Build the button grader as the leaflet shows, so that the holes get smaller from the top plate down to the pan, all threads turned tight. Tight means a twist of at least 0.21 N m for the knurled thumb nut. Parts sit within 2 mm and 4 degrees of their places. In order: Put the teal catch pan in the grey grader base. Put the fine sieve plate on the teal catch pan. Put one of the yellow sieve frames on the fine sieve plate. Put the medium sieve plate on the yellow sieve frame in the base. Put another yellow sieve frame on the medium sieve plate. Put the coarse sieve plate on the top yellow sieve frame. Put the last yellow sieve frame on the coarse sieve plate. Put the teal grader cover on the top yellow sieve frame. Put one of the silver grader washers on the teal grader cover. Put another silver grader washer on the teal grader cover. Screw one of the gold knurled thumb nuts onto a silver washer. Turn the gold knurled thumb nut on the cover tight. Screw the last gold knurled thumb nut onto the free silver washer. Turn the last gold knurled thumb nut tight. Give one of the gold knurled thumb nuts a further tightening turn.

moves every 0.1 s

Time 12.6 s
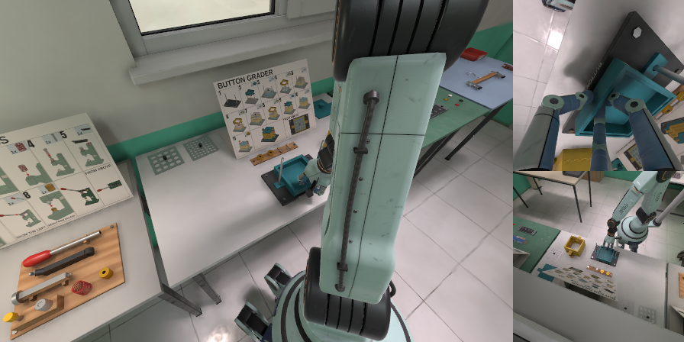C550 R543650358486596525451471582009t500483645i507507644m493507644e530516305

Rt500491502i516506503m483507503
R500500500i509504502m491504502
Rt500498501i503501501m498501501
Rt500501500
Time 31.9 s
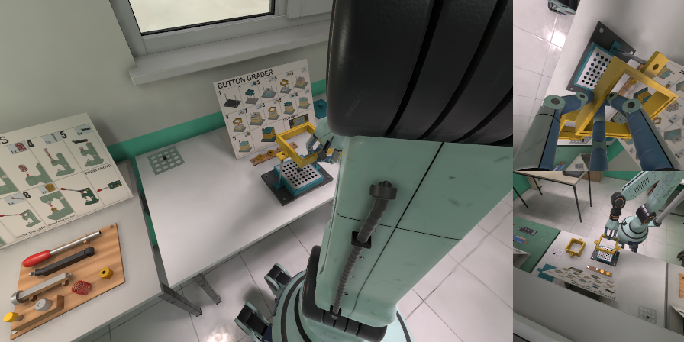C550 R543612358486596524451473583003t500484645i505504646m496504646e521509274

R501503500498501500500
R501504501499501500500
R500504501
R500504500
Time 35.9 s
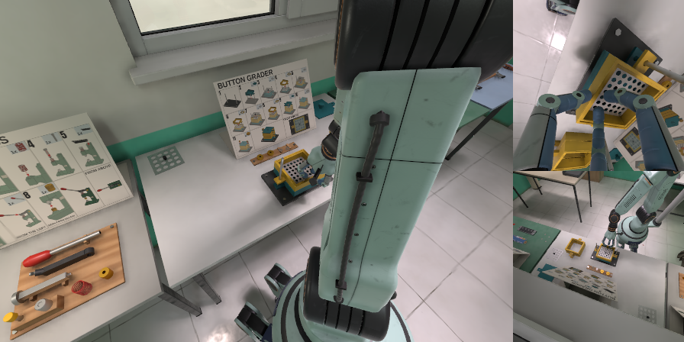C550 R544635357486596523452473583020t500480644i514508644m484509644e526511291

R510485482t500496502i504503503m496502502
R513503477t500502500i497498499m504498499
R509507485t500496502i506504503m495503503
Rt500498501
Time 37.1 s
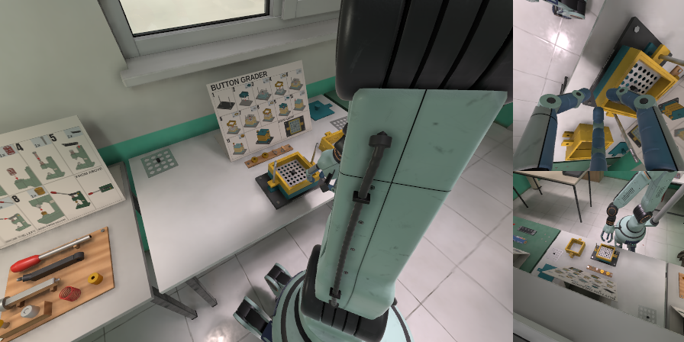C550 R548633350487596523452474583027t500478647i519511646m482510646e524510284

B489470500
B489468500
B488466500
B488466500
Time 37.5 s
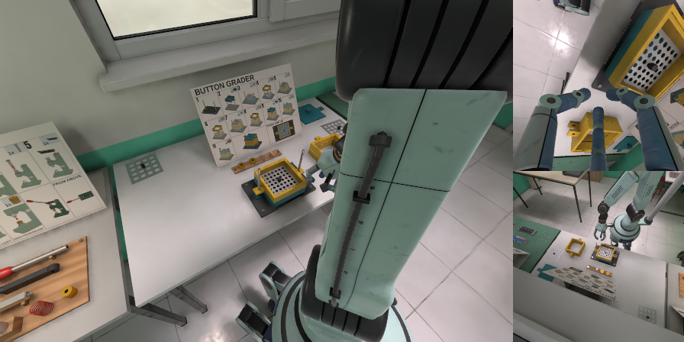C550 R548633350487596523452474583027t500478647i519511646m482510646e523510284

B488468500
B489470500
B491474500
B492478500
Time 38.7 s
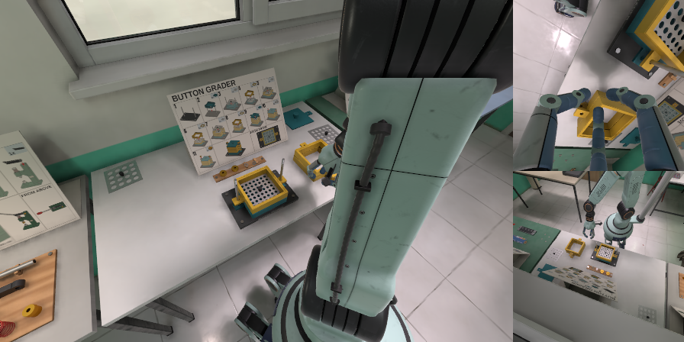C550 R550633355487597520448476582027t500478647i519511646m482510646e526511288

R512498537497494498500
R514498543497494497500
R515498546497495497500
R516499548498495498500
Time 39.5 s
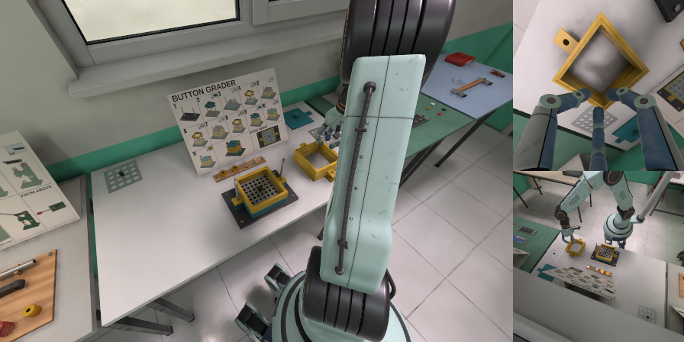C550 R563631396492599508434488574027t500478647i519511646m482510646e538524320

R516501547499495497500
R515501547499495498500
R515502547498495498500
R516504548498494497500
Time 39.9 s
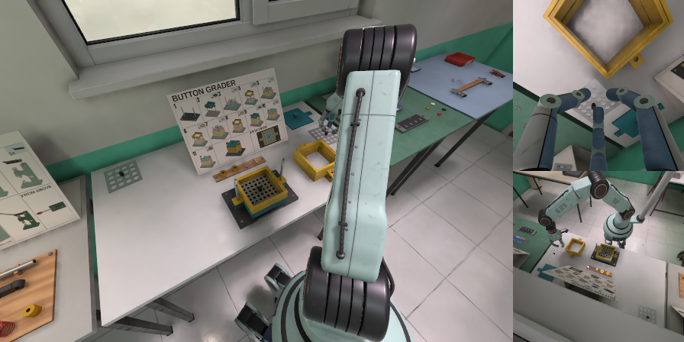C550 R570631417495600504428494569027t500478647i519511646m482510646e545538335

R516506547499494497500
R514510544499494497500
R512515537499494496500
R507518523499495497500
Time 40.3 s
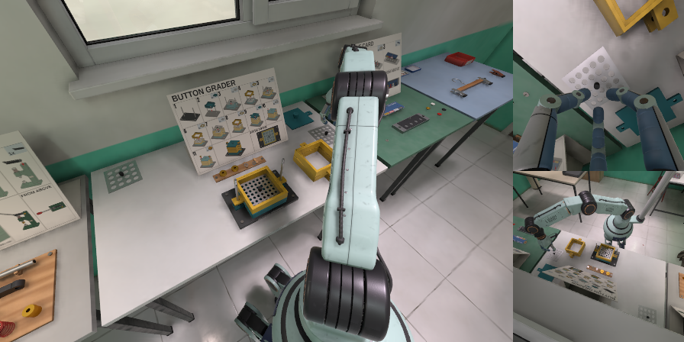C550 R576637434500600500422500562027t500478647i519511646m482511646e552562350

R503518509
R501511502501499499500
hold
hold
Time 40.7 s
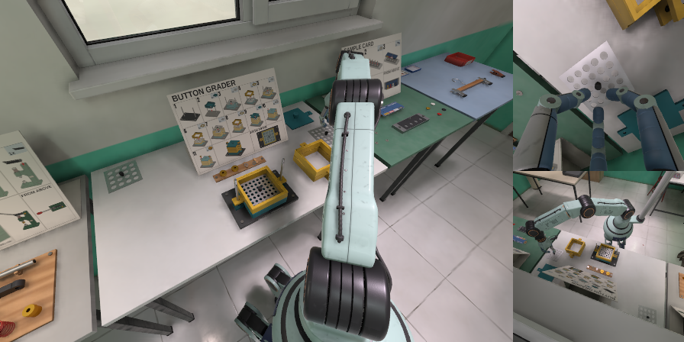C550 R576641435501600500421501561027t500478647i519511646m482510646e552567352

R500510501
R500519501
R500523500
R500521500t500505500i496498500m504498500
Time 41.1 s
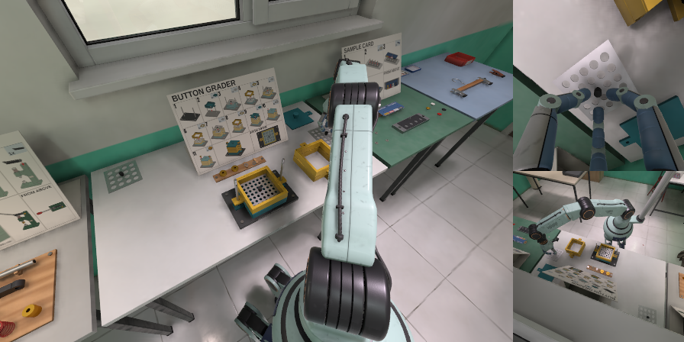C550 R576649435501600500421501561027t500478647i519511646m482510646e552569353

R500517500
R500513500t500505500i496497500m504498500
R501507500t500505500i496497500m504498500
R501502500t500505500i496497500m504498500
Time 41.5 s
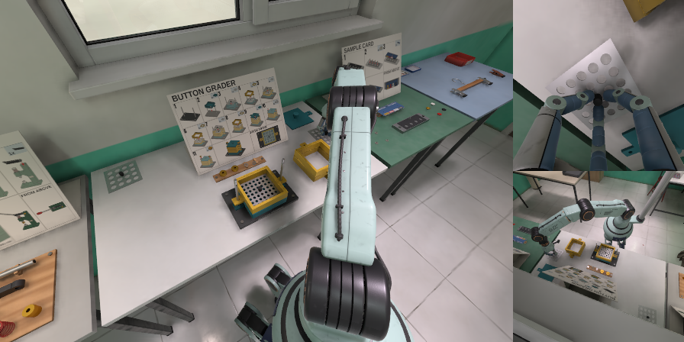C550 R576653435501600501421501561015t500485647i514508647m486508647e552572354

R500500500t500505500i496498500m504498500
Rt500505500i496498500m504497500
Rt500500499i500500499m504497500
Rt500511493i486491491m514492491
Rt500523486i473484479m527485479
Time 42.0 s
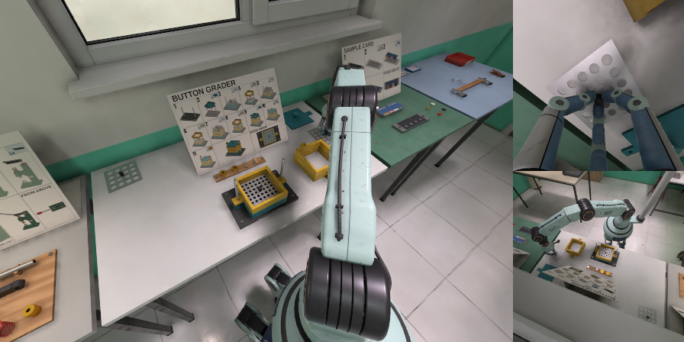C550 R576653435501600501421500561009t500487646i512507646m490506647e552571354

Rt500525485i471483477m528484477
R500499500t500522487i473485480m524486481
R500493500t500520488
R500485499
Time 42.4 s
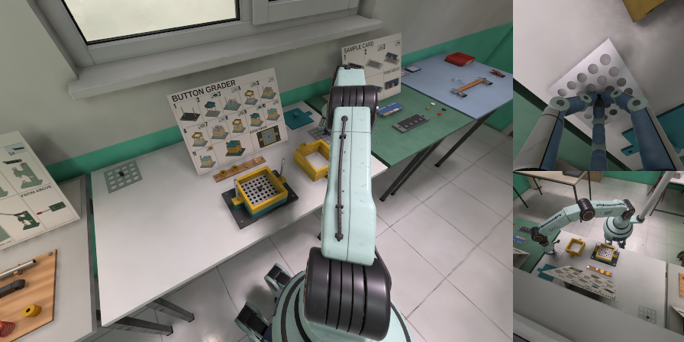C550 R576652435501600501421500561007t500489646i511507646m491506646e552571354

R498476498
R496469495
R490462488
R483459482499499500500t500523485i470483476m527484477
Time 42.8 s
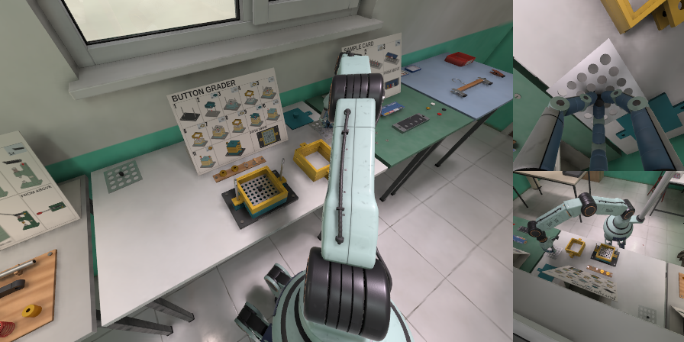C550 R574639432501600501421500561007t500489646i511507646m491506646e550561350

R477461476t500526483i468481472m530482473
R474465472t500528480i465479468m533481468
R472470469499499499500m532481469
R471474467
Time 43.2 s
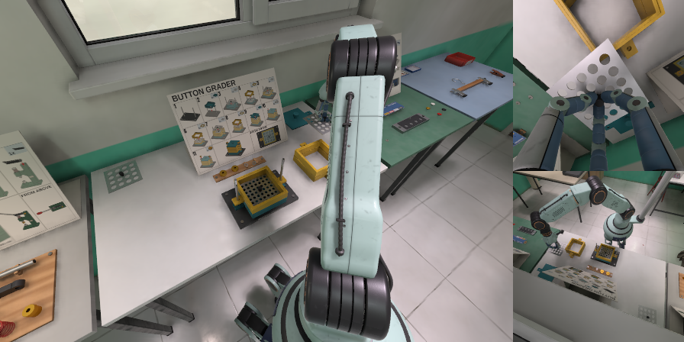C550 R563624420502600501420501560006t500490645i511506646m491506645e541541338

R469477465t500528481i465480468
R468479464
R467481464
R467482464499499500500
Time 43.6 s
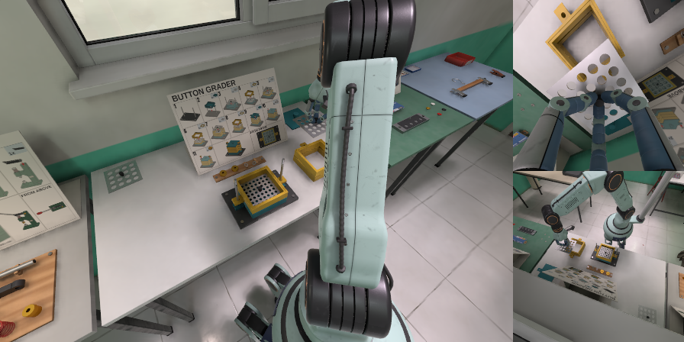C550 R550614405502600501420501560006t500490645i511506646m491506645e532527323

R466484463
R466486463
R466488462499500500500
R466489462
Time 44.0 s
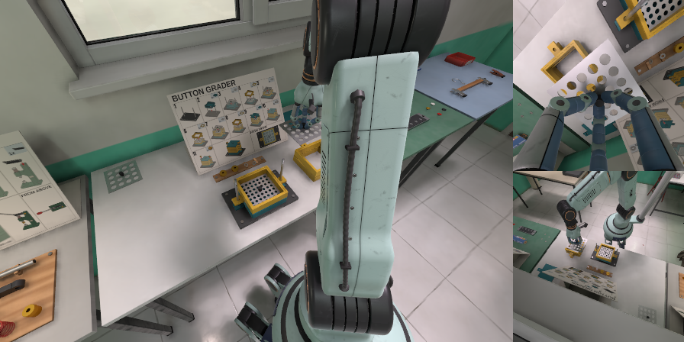C550 R535608388503600501419502559006t500490645i511506646m491506645e525517306

R465491463499499500500
R465492463
R465494462
R465496461499500500500
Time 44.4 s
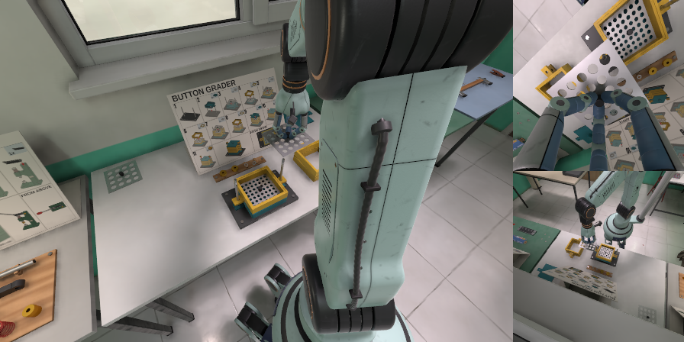C550 R520605371503600501419502558006t500490645i511506646m491506645e521511289

R465500462
R465504462499499500500
R468513465
R472524469498499500500
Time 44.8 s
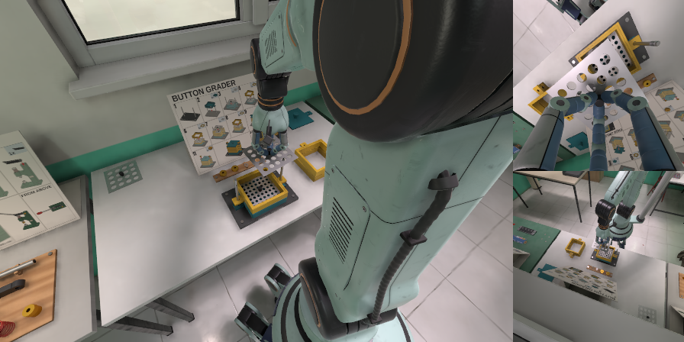C550 R506607354504600501418503557006t500490645i511506646m491506645e522509277

R482536482
R492545493
R498543499
R500536500
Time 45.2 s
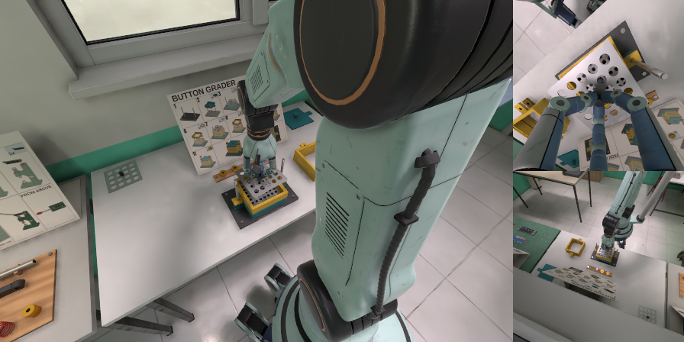C550 R501625349505600499418504557006t500490645i511506646m491506645e519510284

R500526500
R500518499
R500509500t501527482
R500502500t501525483i467481471m530482473
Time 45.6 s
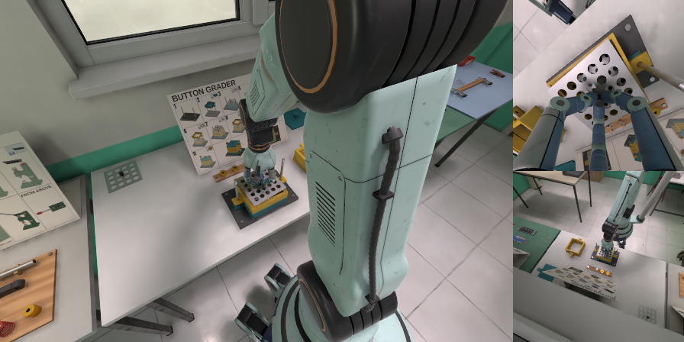C550 R501634349504600499418504557006t500490645i511506646m491506645e517512289

Rt501520488i473484479m524486481
Rt501519489i473484480
R500500500t501519488
R501502500500503501500t501520488
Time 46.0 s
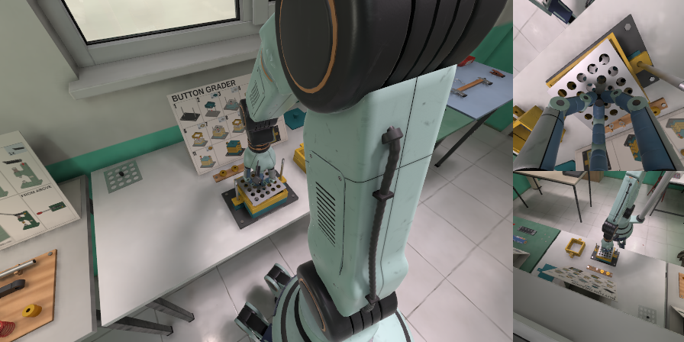C550 R501633349504600499418504557007t500489646i512506646m491506645e517512289

R502504500499506501500t501520488
R501504500498505501500t501520488
Rt501520488
R499501501t501520488
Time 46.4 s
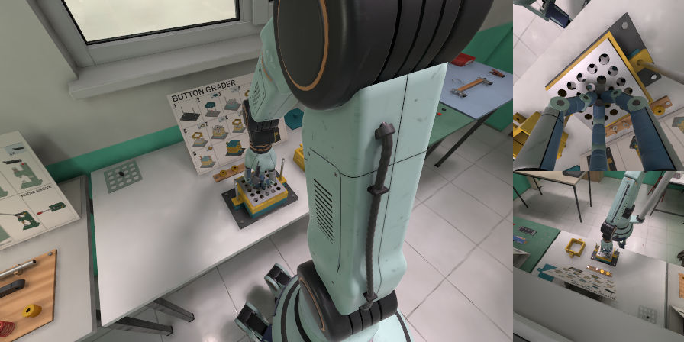C550 R501635349502600497421504562007t500489646i512506646m491506645e517513291

R498501501t501520488
R499502500501500502500t501520488
R500502500501500503500t501520488
R501502500501500502500t501520488
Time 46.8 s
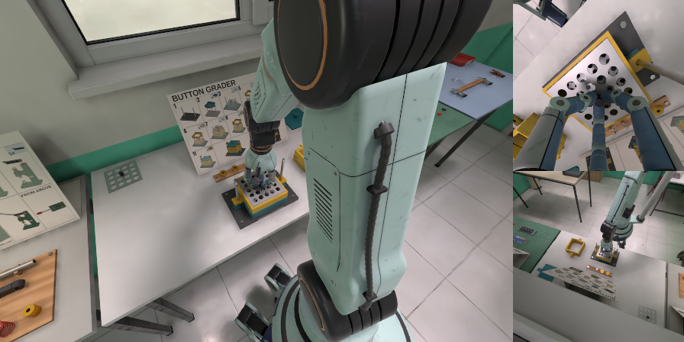C550 R501636349500600498421501562007t500489646i512506646m491506645e517513291

R501502500501500502500t502520488
Rt502520488
Rt502520488
Rt502520488
Rt502520488
Rt501515492i478488486m518489487
Rt500505497i492496496m507496496
Rt500499500i501500500m499500500
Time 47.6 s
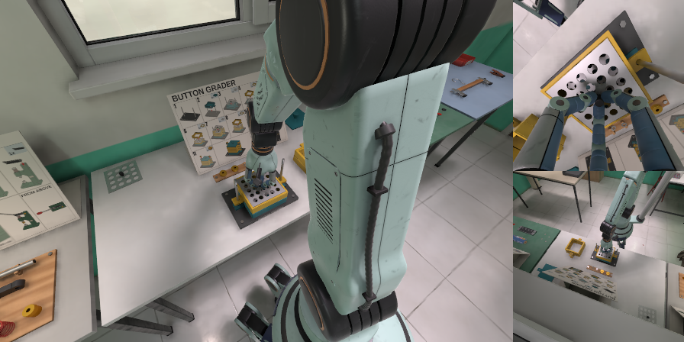C550 R501636349498600499421499561009t500488646i512507646m490506646e517512291

Rt500497500i503501500m498501500
Rt500495500i504502500m496502500
Rt500493500i505503500m494503500
Rm494503500
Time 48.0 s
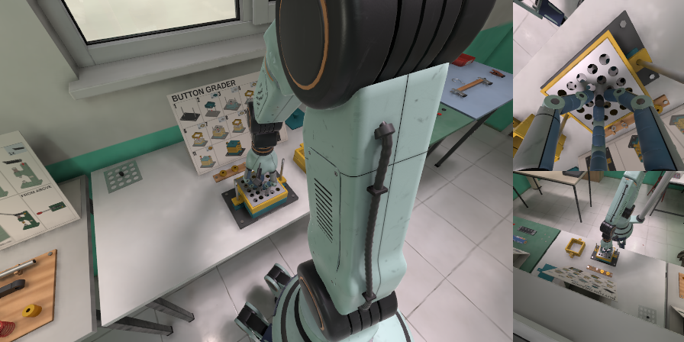C550 R501636349498600499421499562020t500482646i517509646m486509646e517513291

Ri502501500
hold
hold
R500490500t500494500i505503500m495503500
R500479500500499500500
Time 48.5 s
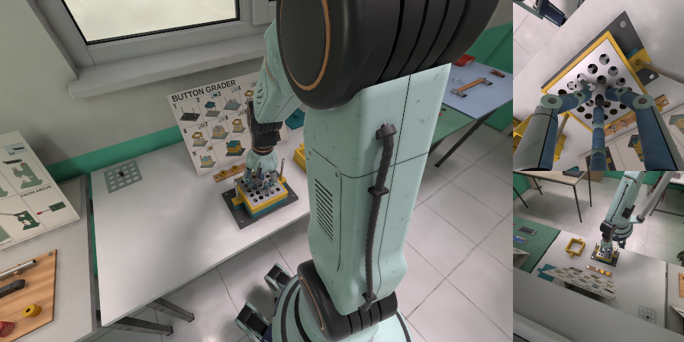C550 R501635349498600499421500561026t500479646i519510646m482511646e518512289

R503467500501494501500
R508460502502489502500
R518460504502486502500
R529465508501483503500
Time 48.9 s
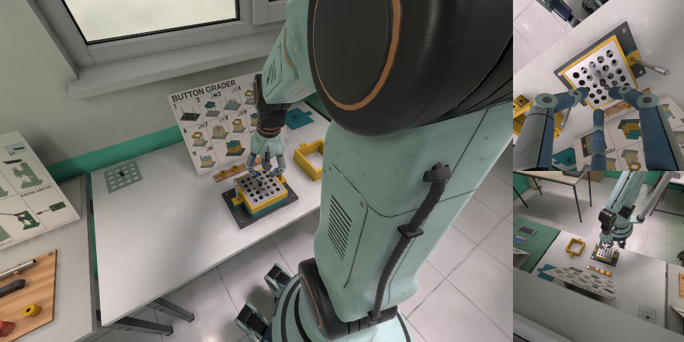C550 R505618350496600501413496549035t500474646i523513646m478513646e521509278

R539474513501482503500
R545483517502483503500
R547493520502484503500
R547499523501484503500
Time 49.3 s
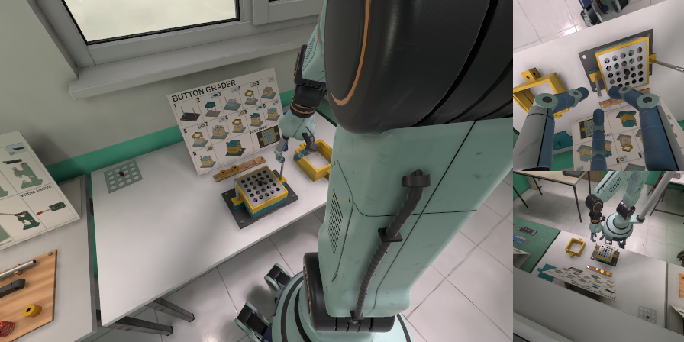C550 R524610357490599501404490525036t500474646i523513646m478513646e522509279

R546504526501484503500
R546508528501484503500
R544511529501484502500
R542513530501484502500
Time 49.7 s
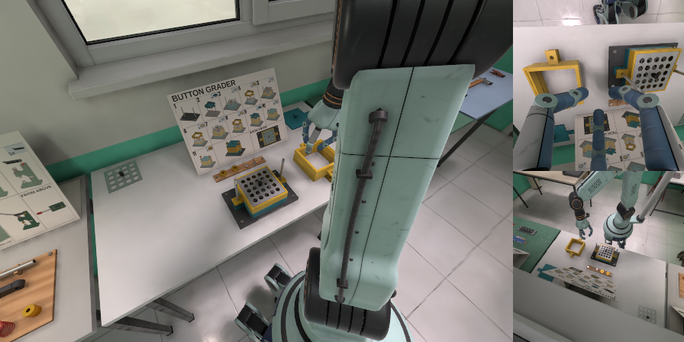C550 R543612369484599499401484500036t500474646i523513646m478513646e527513296

R541515533501484503500
R538517534500484503500
R536519535500484503500
R533521535500484504500
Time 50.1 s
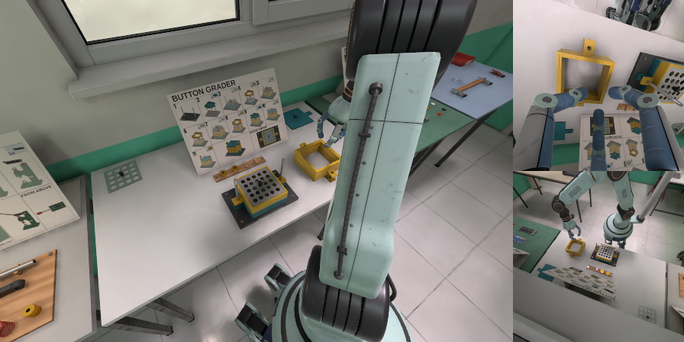C550 R560619384480598494405479476036t500474646i523513646m478513646e539522316

R527524532500483504500
R522526528500483503500
R513525518500488502500
R505522508500493501500
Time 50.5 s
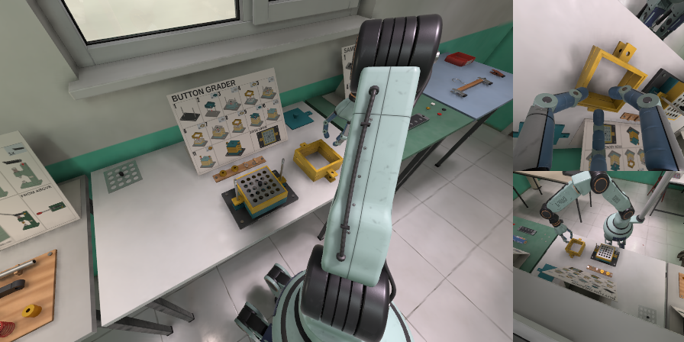C550 R569630395477596487415473455036t500474646i523513646m478513646e549535332

R501512502500496500500
R500504500
hold
hold
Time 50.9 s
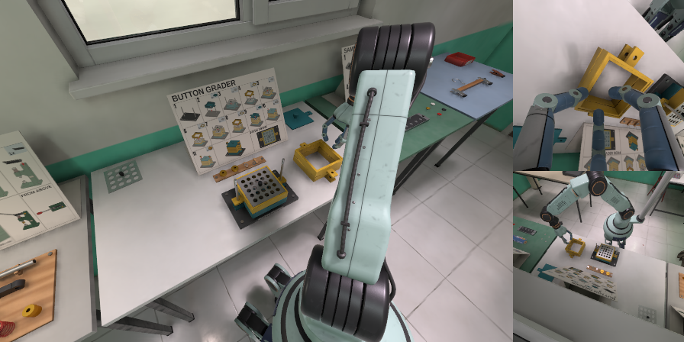C550 R569633396477596486416473452036t500474646i523513646m478513646e550537334

R500510500
R500519500
R500523501
R500522501t500504500i496498500m503498500
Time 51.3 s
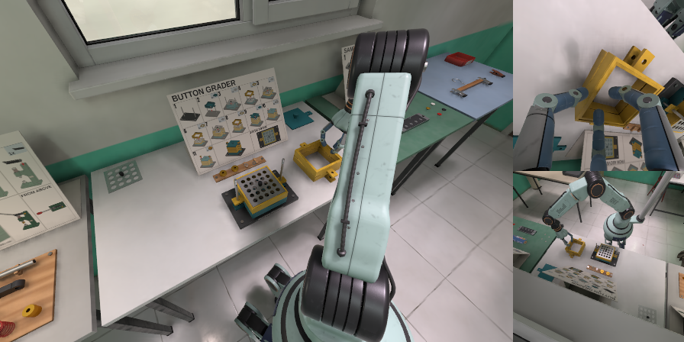C550 R569641396477596486416473452035t500474646i523513646m478513646e550540336

R500518500
R500513500t500504500i496498500
R500507500t500504500i496498500m503498500
Rt500504500i496498500
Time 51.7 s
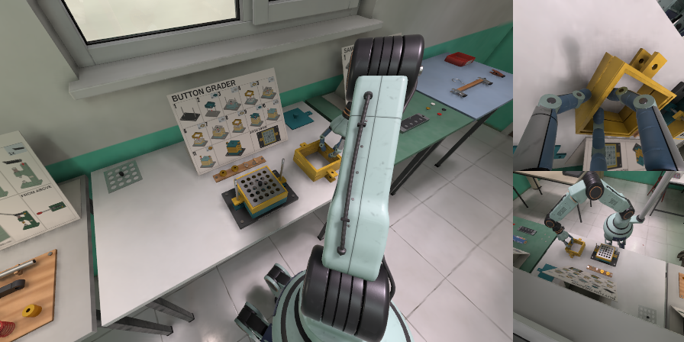C550 R570646396477596486416473452025t500480646i518510647m481511646e551542338

Rt500504500i496498500m503498500
Rt500504500i496498500m503498500
Rt500504500i496498500m503498500
Rt500499500i496498500m503498500
